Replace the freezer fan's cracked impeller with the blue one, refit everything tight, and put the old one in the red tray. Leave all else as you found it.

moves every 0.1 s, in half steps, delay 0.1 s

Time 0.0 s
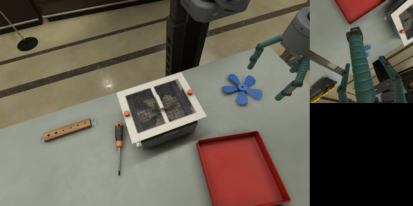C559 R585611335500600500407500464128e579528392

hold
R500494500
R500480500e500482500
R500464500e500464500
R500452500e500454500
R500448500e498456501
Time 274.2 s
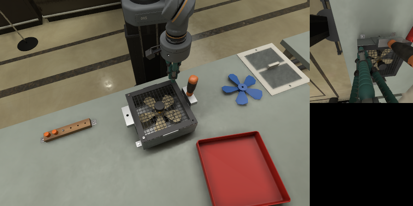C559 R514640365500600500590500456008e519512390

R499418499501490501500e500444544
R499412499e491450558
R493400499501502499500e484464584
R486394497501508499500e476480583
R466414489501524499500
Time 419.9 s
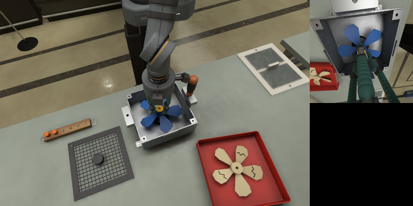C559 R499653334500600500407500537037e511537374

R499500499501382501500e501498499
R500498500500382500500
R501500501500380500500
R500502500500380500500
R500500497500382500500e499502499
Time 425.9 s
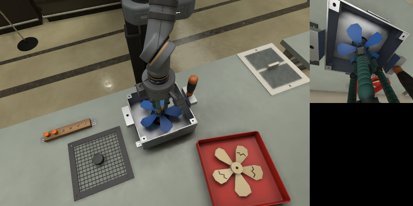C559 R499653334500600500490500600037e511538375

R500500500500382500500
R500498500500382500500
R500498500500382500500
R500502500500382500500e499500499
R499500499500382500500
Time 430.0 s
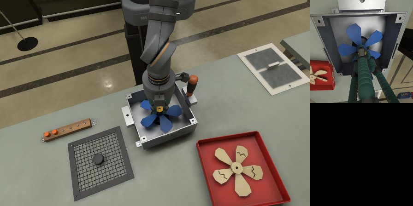C559 R499653334500600500426500567027e511538375

R499500504500620500500
R500500503500620500500
R500500503500618500500e502506507
R500500503500618500500
R500500503500618500500
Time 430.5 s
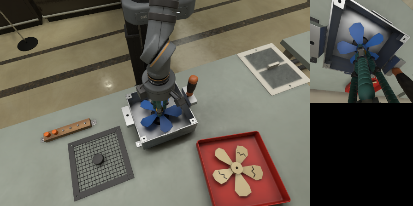C559 R499653334500600500526500596027e511539375

R500500503500618500500
R502500504500618500500
R502500504500620500500e502504510
R502500504500618500500
R502500504500610500500
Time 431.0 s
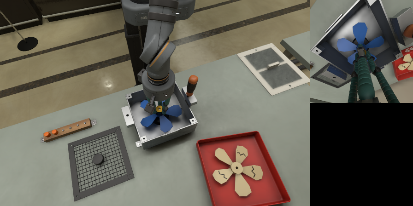C559 R499653334500600500598500520027e511540376

R502500504500570500500
R502500504500526500500
hold
hold
R503500503500450500510
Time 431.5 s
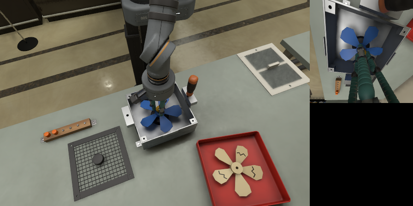C559 R499653334500600500598500478027e511540377

R503500503500402500500
R502500504500382500500e499502499
R500500500500380500500
R500500500500380500500
R499500499500382500500
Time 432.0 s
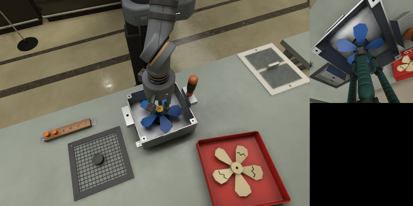C559 R499653334500600500578500563037e511539376

R500500500501382501500
R499500499500382500500e499500499
R500500500500380500500
R500500500500380500500
R500500500500382500500
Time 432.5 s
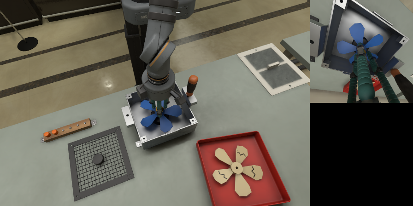C559 R499653335500600500479500598037e511538375

R500500497500382500500e500498497
R500500500500382500500
R499498501500382500500
R500498500500382500500
R500502500500382500500e499502499
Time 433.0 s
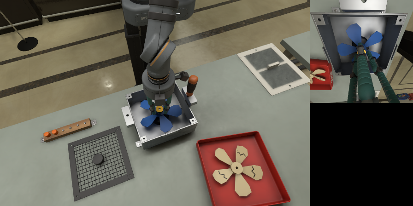C559 R499653334500600500404500526037e511537374

R500502500500382500500
R501500501500382500500
R500500500501382501500
R499500499501382501500
R500500500500382500500e499500499
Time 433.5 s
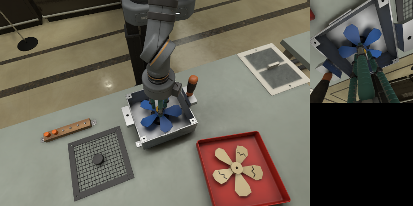C559 R499653334500600500432500426037e511536373

R501500501500382500500
R500498500500382500500
R499500499500382500500
R499502499500382500500
R500500500500388500500
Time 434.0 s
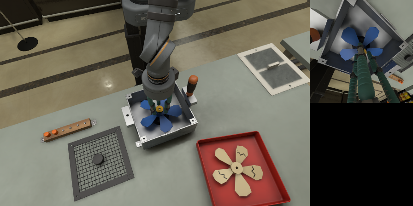C559 R499653334500600500534500406037e510535371

R501498501500430500500
R500500500500474500500
hold
hold
R500500500500502500487
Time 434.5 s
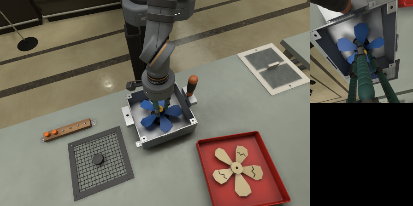C559 R499653334500600500570500429037e510534371

hold
hold
hold
R501500501500508500500
R501500501500548500500
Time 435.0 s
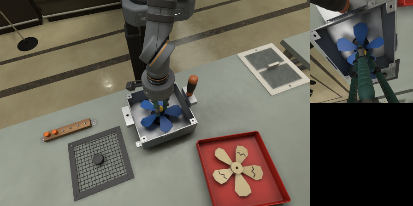C559 R499653334500600500569500428028e510534371

R501500501500592500496
R501500501500614500500e502512513
R501500501500618500500
R501500501500618500500
R501500501501618499500
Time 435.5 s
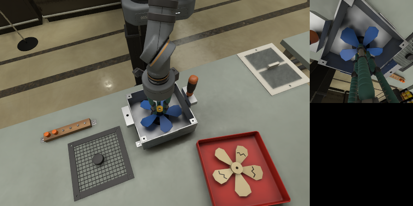C559 R499653334499600500477500403027e511536373

R501500501501618499500e500506506
R501500501499618499500
R499500501499620499500
R499500501500620500500
R499500501501618499500
